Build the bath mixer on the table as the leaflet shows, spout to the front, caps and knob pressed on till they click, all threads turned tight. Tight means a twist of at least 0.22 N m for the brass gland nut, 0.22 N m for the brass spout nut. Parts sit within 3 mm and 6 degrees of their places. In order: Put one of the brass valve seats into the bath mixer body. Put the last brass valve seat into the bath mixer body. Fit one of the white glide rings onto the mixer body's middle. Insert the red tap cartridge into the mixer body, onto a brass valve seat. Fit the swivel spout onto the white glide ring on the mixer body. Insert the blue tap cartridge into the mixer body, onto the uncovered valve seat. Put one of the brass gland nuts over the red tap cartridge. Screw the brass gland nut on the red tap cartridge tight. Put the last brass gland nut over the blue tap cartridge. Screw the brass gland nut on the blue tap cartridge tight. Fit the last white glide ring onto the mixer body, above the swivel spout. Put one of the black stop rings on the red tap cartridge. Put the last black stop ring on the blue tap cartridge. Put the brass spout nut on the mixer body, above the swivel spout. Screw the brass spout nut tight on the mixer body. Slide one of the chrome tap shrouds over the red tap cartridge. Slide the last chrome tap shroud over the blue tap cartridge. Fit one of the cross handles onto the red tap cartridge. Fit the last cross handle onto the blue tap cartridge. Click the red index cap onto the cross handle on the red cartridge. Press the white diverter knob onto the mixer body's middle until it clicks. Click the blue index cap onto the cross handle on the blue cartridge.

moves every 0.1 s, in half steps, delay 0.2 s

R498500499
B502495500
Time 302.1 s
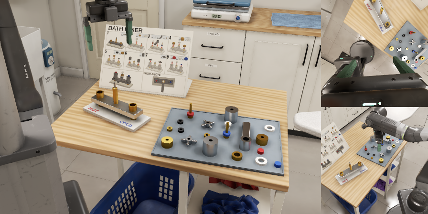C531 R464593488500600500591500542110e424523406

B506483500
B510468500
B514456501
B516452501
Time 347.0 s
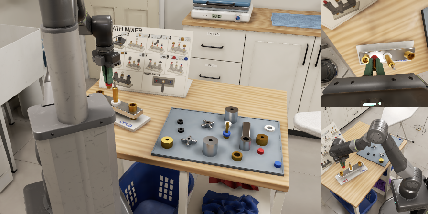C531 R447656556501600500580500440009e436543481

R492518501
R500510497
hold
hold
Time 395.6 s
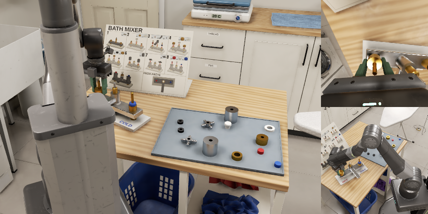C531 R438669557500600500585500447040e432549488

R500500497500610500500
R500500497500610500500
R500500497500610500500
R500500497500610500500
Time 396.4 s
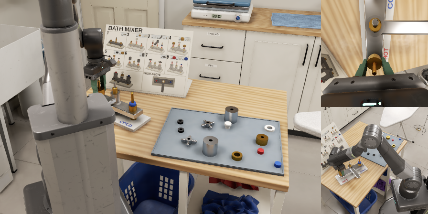C531 R439669557500600500440500420040e432549488

R500500497500540500500
R500500497500514500500
hold
hold
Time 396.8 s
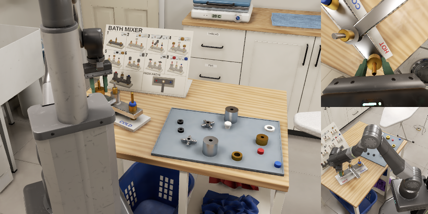C531 R439669557500600500408500461040e432549488

R500500497500498500510
R500500497500496500508
R500500497500488500500
R500500497500472500500
R501498498500438500500
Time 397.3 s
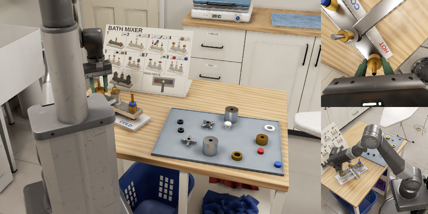C531 R439669557500600500408500460050e432549488

R501496498500406500500
R498498499500392500500
R498498499500390500500
R500498497500390500500
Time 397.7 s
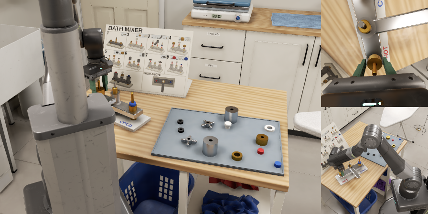C531 R439669557500600500441500419048e432549488

R500498497500390500500
R500498497500390500500
R498498499500390500500
R498498499500390500500
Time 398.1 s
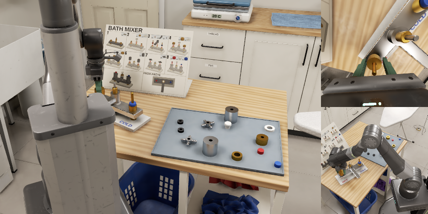C531 R439669557500600500520500402048e432549488

R500498497500390500500
R500498497500390500500
R501498498500390500500
R501500498500390500500
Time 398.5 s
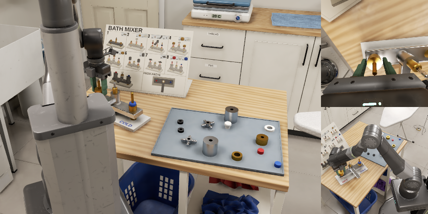C531 R439669557500600500586500449048e432549488

R500500497500390500500
R500498497500390500500
R498498499500390500500
R498498499500390500500
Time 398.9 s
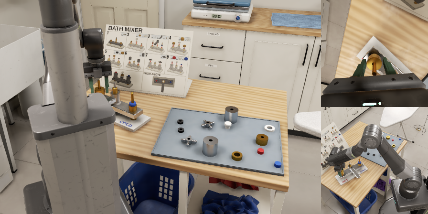C531 R439669557500600500596500529048e432549488

R500498497500388500500
R500498497501388498500
R500498497501390498500
R500498497500390500500
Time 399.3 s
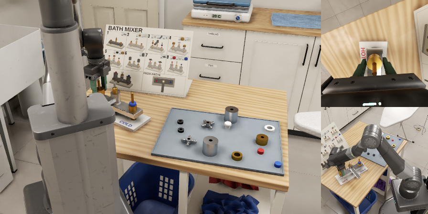C531 R439669557500600500543500590048e432549488

R500498497500390500500
R498498499500390500500
R498498499500390500500
R500500497500390500500
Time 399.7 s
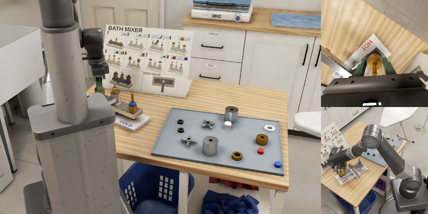C531 R439669557500600500462500593048e432549488

R501500498500394500500
R501498498500408500500
R500498497500428500500
R500498497500460500500
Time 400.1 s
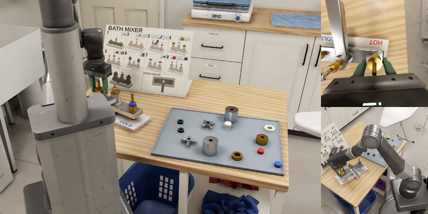C531 R439669557500600500407500537048e432549488

hold
hold
hold
R498498499500502500486
